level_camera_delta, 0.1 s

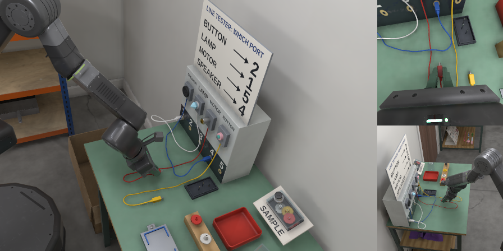R -4 833 675, 48 85 21, 39 0 -92, 12. Base. Camera 1635, 9 67 73, 99 -13 0

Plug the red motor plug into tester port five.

R529477494500498500488 B500500500
